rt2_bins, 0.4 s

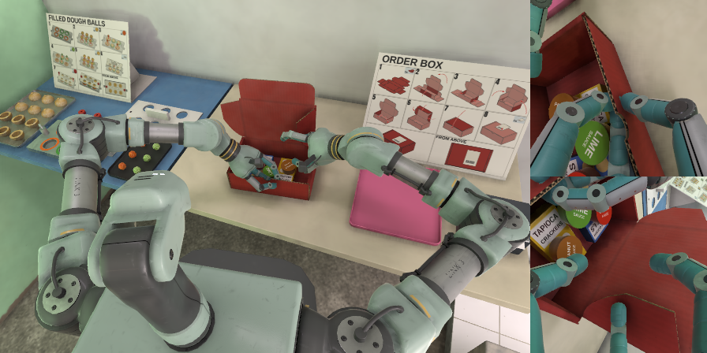R 576 -56 942, 47 72 -50, 66 10 75, 66, tips 0 -43 146, 37 22 147, -33 19 146. L 507 0 857, 4 -66 -75, -100 0 -6, 0, tips 0 11 144, 6 -2 146, -3 -2 145. Base. Camera -82 -161 1593, 62 19 -76, 20 -98 -8

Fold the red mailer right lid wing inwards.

0 153 144 129 128 128 92 135 128 128 128 128 128 128 126 130 129 128 128 128 128 128 128 198 128 128 128 128 128 128 128 128 128 128 128 128
